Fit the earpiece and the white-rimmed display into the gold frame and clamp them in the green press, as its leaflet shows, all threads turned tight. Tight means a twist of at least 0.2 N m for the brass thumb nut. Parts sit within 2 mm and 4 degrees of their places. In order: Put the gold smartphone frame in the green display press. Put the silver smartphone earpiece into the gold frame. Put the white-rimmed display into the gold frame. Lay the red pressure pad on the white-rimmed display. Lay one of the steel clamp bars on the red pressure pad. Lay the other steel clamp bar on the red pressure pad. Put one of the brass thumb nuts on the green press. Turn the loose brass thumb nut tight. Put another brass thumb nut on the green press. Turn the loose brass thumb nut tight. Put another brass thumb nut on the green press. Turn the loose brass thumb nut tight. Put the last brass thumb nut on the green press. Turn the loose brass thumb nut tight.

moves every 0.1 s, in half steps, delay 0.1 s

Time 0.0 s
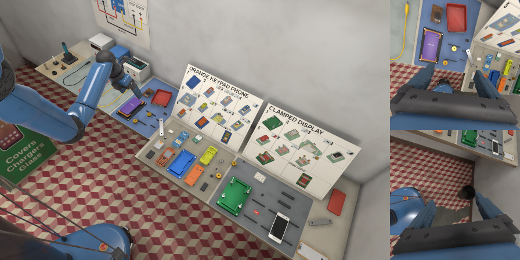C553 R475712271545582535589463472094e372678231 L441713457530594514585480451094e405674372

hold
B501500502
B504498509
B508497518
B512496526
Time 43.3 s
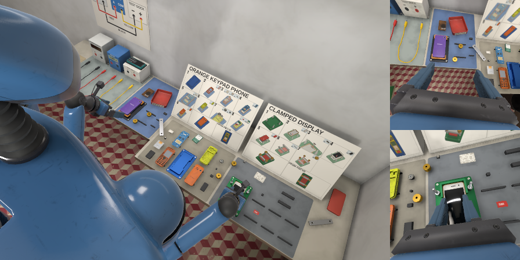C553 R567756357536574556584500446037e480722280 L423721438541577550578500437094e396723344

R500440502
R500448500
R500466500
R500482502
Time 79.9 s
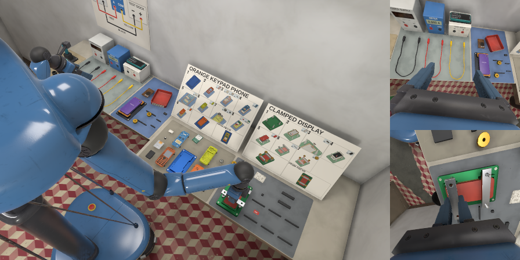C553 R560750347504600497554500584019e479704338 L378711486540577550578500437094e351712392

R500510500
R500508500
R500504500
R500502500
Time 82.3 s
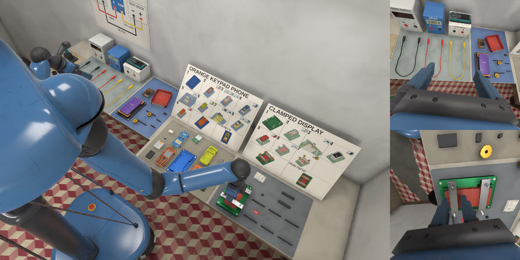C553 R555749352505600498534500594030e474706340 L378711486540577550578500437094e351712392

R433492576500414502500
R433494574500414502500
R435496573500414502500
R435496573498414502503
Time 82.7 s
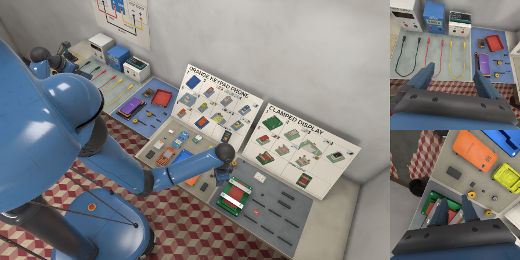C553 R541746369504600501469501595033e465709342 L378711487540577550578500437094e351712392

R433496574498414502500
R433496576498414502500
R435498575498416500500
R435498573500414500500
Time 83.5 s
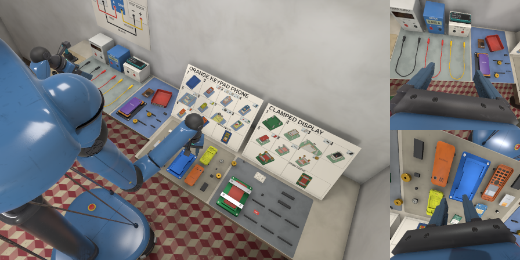C553 R511746402502600502400502491036e455710348 L378711486540577550578500437094e351712392

R435500575498414500500
R435500573498414500500
R435502573498414498500
R437502573495414495500
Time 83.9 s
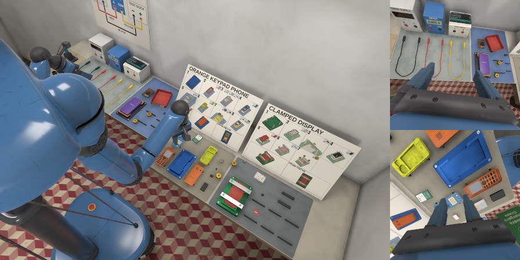C553 R496746419502600501428502431039e454709355 L378711487540577550578500437094e351712392

R439502573492416485500
R441504572490416473500
R445502574492418463500
R449502573497420456500
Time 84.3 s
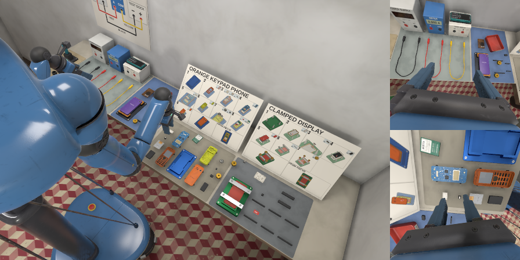C553 R483747436518598499486501401039e449707363 L378711487540577550578500437094e351712392

R449502575507420454500
R448504577513422455500
R444506580520420460500
R441508583523418468500
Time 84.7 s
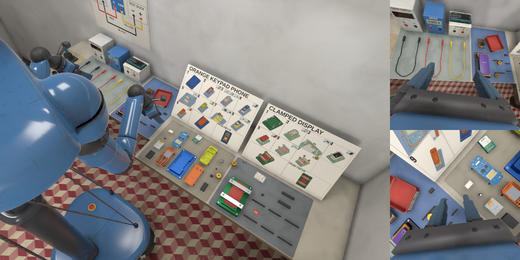C553 R471748454545586523547500412039e442709360 L378711487540577550578500437094e351712392

R441514574521426478500
R449518559515440490500
R470518537508462497500
R486516516504480501500
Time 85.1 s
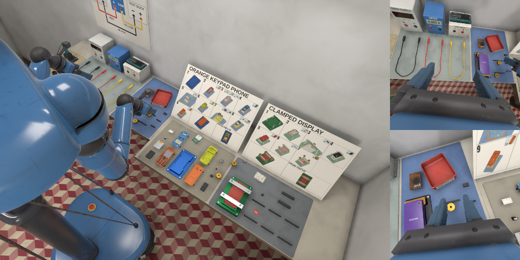C553 R459751468536575555584499446039e441709356 L378711486540577550578500437094e351712392

R495510507
hold
R502500500
R502500498500500500500
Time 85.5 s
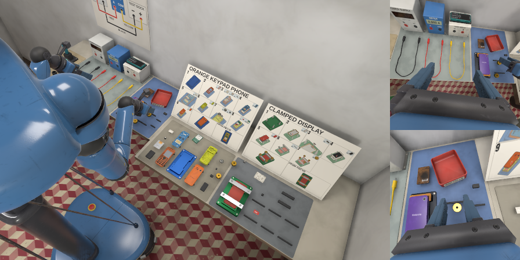C553 R458753470532575558587500451039e441710356 L378711486540577550578500437094e351712392

hold
R500500500
R500502500
R500510500
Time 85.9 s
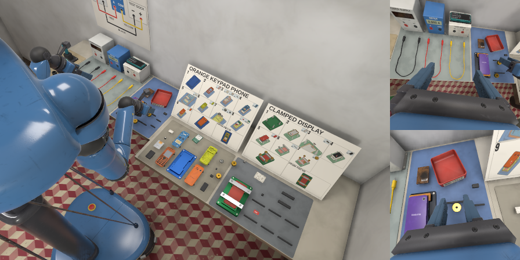C553 R458753470532575558587500451039e441710356 L378711486540577550578500437094e351712392

R498520500
R498530500
R500536498500500500473
R500528498
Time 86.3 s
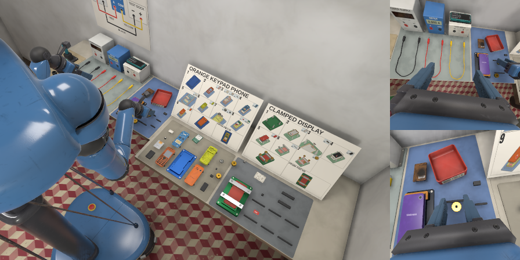C553 R457759470532575558587500451039e441710356 L378711486540577550578500437094e351712392

R500514500
R500504500
hold
hold
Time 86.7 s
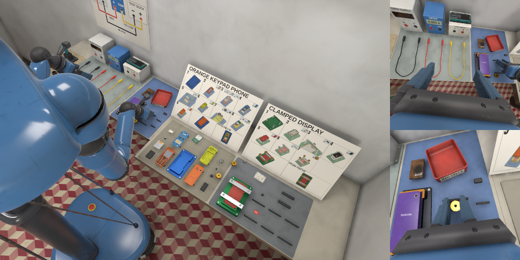C553 R457761470532575558587500451025e441709356 L378711486540577550578500437094e351712392

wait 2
R500488498
R503472495
R520450476500506500500
R541438453500514500500
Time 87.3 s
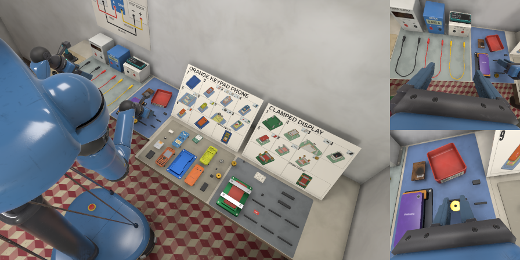C553 R459755468533575557586500449025e441710354 L378711487540577550578500437094e351712392

R558444432500520500500
R572458417500526500500
R579472410500528500500
R580478408500528498500
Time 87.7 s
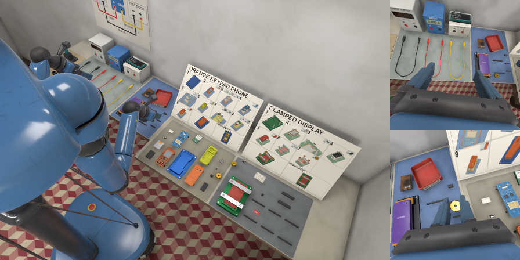C553 R474746450542575551576501435025e442712341 L378711486541577550578500437094e351712392

R580482408500530498500
R578486408500530498500
R580488406500528498500
R580492404500528500500
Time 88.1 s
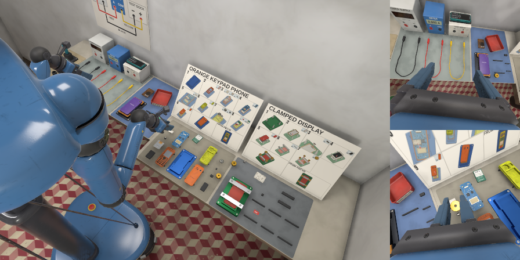C553 R491742429553575540561500420025e441712330 L378711487541577550578500437094e351712392

R580494404500530500500
R580494406500530498500
R578496406498528498500
R578496404498528498500
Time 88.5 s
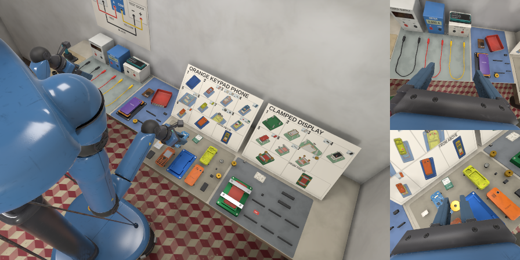C553 R509741408560575528542501409025e436712323 L378711486541577550578500437094e351712392

R580498404500530498500
R580500404500530498500
R578500404500530498500
R577502402500530500500
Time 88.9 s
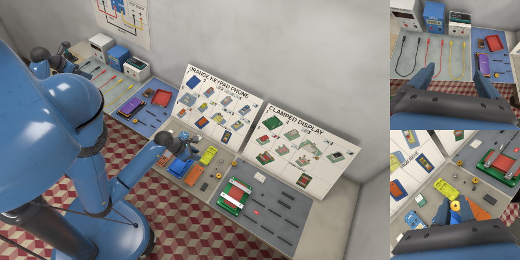C553 R526741387565575515521501402025e432711324 L378711486541577550578500437094e351712392

R578504404498528500500
R578506404498528498500
R576508407500530498500
R572510409500528500500
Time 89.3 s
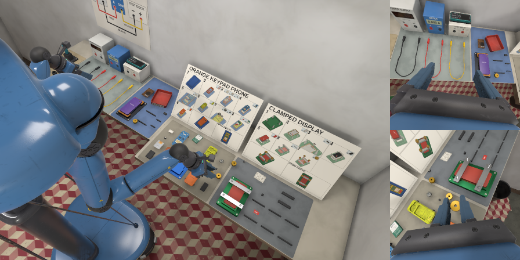C553 R543742366566575501500501400025e434712329 L378711486541577550578500437094e351712392

R560512421498524500500
R547514440498518498500
R528514463500510498500
R514512484500506500500
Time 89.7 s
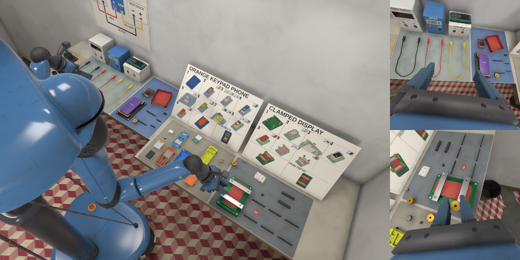C553 R553745353566575492487501401025e439712333 L378711486540577550578500437094e351712392

R505508495
R502504500
hold
hold
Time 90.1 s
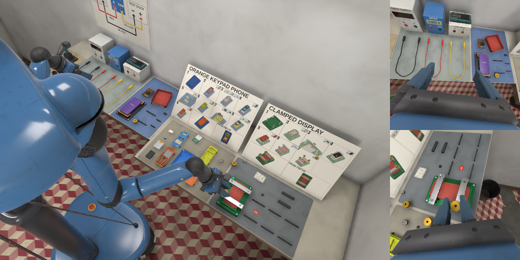C553 R554747352565575491486500401025e440712333 L378711486540577550578500437094e351712392

hold
R498500498
R498502498
R500508500
R500512500
R500508500
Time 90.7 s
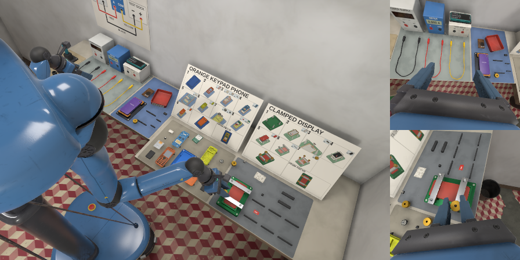C553 R554748352565575491486500401025e440712333 L378711486540577550578500437094e351712392

R500506500
hold
hold
hold
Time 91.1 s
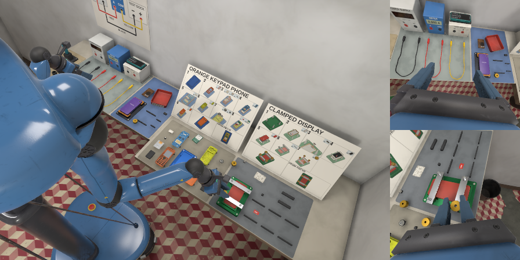C553 R554749352565575491486500401025e440712333 L378711486540577550578500437094e351712392

R500504500
R500508500
R500510500
R498510500
hold
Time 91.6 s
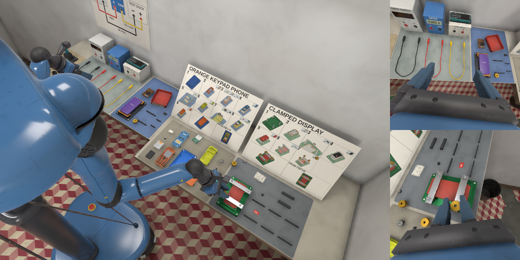C553 R554751352565575490486500401025e439712333 L378711486540577550578500437094e351712392

R500504500
R500504500500500500500
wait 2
R500502500500500500512
R500500500500498502500
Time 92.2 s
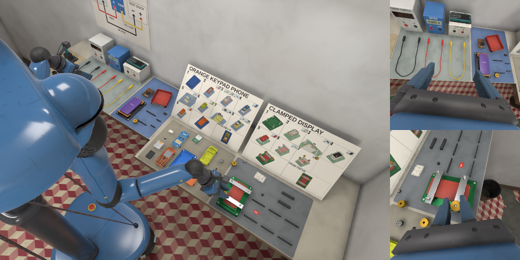C553 R554751352566574490485500401025e439712333 L378711486540577550578500437094e351712392

R498500500502496510500
R498502500503496520500
R498504500503496532500
R498504500505494544500
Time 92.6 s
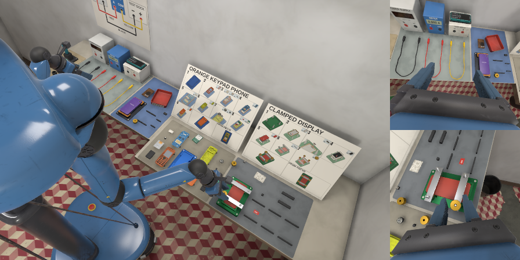C553 R553752352554584494488500401037e445712334 L378711486541577550578500437094e351712392

R496506501506494548500
R494506501504496548500
R492504501504496548500
R492502501503494546475
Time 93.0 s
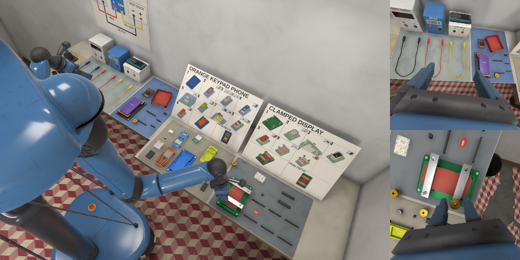C553 R552753352521598499492500400037e463710338 L378711486540577550578500437094e351712392

R494502499502494538500
R496502501500496526500
R498500500500498512500
hold
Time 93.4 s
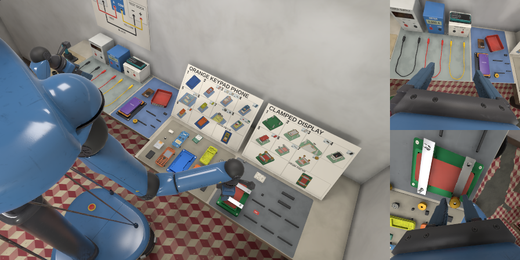C553 R551754352500600500496500400026e473707339 L378711486540577550578500437094e351712392

hold
R500498500500500500500
hold
hold
R500500500500548500500
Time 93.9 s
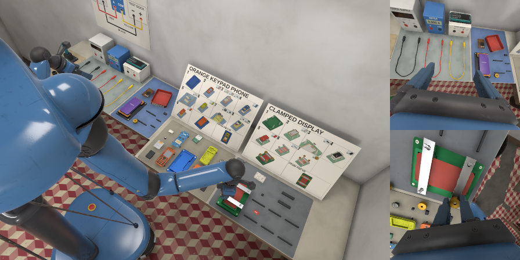C553 R551754352500600500496500400025e473707339 L378711486540577550578500437094e351712392

R500500500500598500500
R500500500500612500500
R500500500500612500500
R500500500500614500500
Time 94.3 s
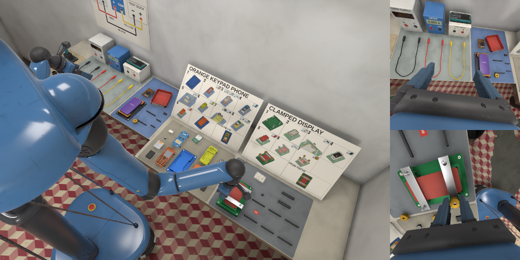C553 R551754352500600500425500434025e473707339 L378711486540577550578500437094e351712392

R500500500500614500500
R500500500500614500500
R500500500500612500500
R500500500500612500500
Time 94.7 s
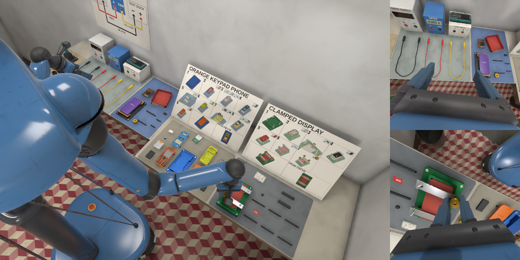C553 R551754352500600500401500515025e473707339 L378711486540577550578500437094e351712392

R500500500500614500500
R500500500500614500500
R500500500500614500500
R500500500500614500500
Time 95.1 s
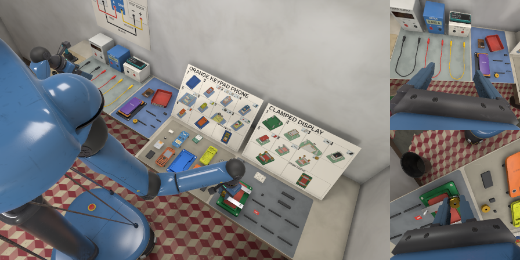C553 R551754352500600500449500586025e473707339 L378711486540577550578500437094e351712392

R500500500500614500500
R500500500500612500500
R500500500500612500500
R500500500500614500500
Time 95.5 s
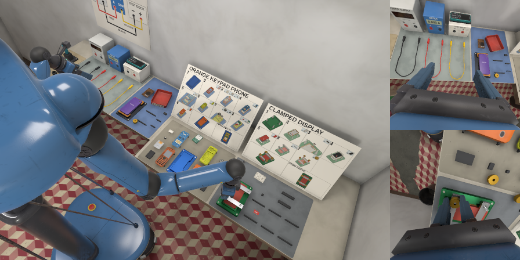C553 R551754352500600500533500594025e473707339 L378711486540577550578500437094e351712392

R500500500500614500500
R500500500500614500500
R500500500500614500500
R500500500500614500500
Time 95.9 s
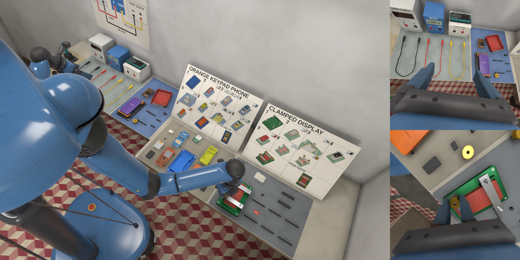C553 R551754352500600500594500534025e473707339 L378711486540577550578500437094e351712392

R500500500500614500500
R500500500500614500500
R500500500500614500500
R500500500500612500500
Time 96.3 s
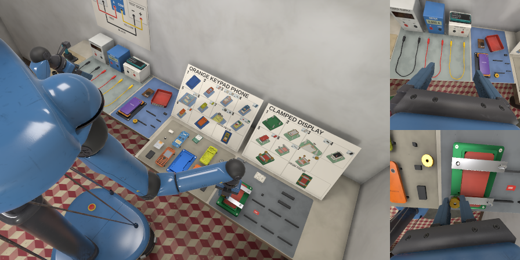C553 R551754352500600500586500449025e473707339 L378711486540577550578500437094e351712392

R500500500500608500510
R500500500500580500507
R500500500500546500500
R500500500500522500500
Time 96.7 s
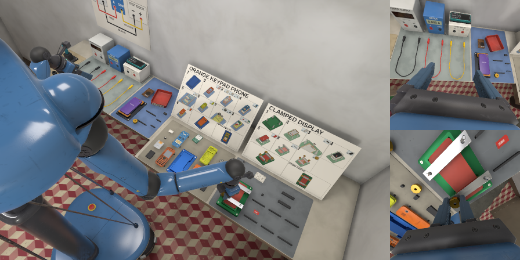C553 R551754352500600500542500409025e473707339 L378711486540577550578500437094e351712392

hold
hold
hold
hold
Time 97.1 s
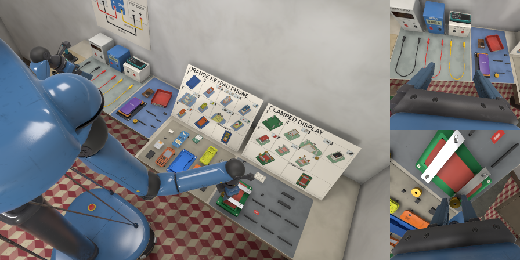C553 R551754352500600500539500408032e473707339 L378711486540577550578500437094e351712392

hold
R498498500500450500500
R498498500500402500500
R500500500500388500500
R500500498500388500500
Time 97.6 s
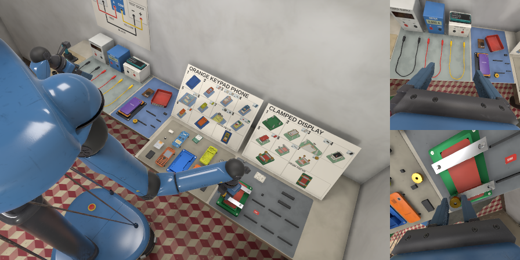C553 R551754353500600500584500445032e473707339 L378711486540577550578500437094e351712392

R500500498500388500500
R500500500500386500500
R500500500500386500500
R500498500500388500500
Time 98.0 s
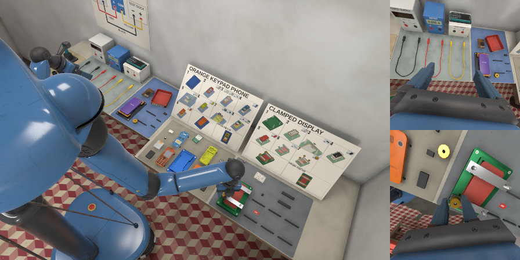C553 R551754352500600500596500529032e473707339 L378711486540577550578500437094e351712392

R500498500500388500500
R500500500500386500500
R500500500500386500500
R500500500500388500500
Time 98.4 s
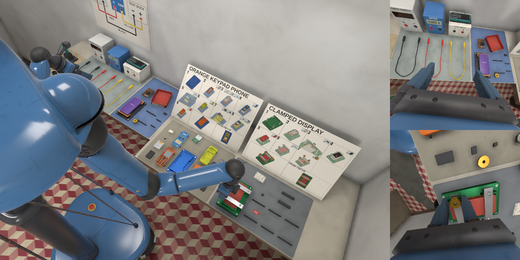C553 R551754352500600500538500592032e473707339 L378711486540577550578500437094e351712392

R500498500498388500500
R500498500498386500500
R500500500500386500500
R500500500500388500500
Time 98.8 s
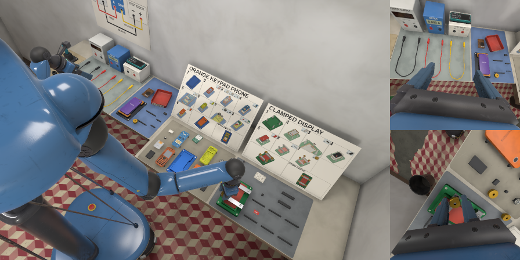C553 R551754352500600500454500589032e473707339 L378711486540577550578500437094e351712392

R500500500500388500500
R500498500500386500500
R500498498500386500500
R500500500500388500500
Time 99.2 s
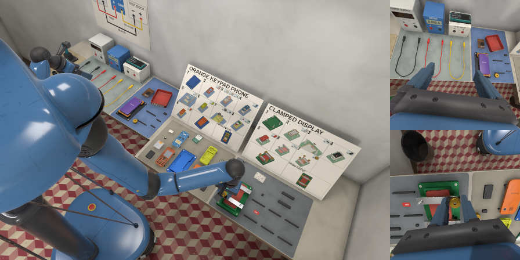C553 R551754352500600500402500521032e473707339 L378711486540577550578500437094e351712392

R500500500500388500500
R500500500500386500500
R500500500500386500500
R500498500500388500500
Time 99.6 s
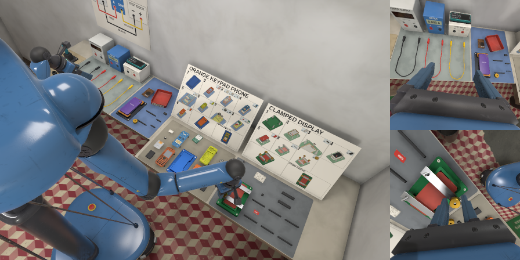C553 R551754352500600500421500439032e473707339 L378711486540577550578500437094e351712392

R500498500500388500500
R500500500500392500480
R498500500500420500500
R500498500500454498500
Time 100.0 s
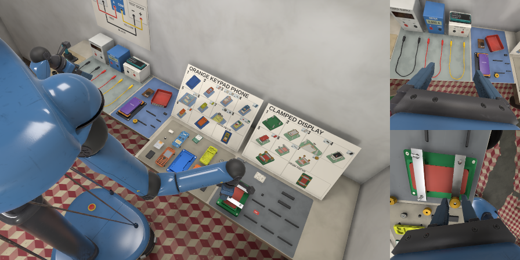C553 R551754352500600500485500401031e473707339 L378711486540577550578500437094e351712392

R500500500500478500500
R500500500500494500500
hold
hold
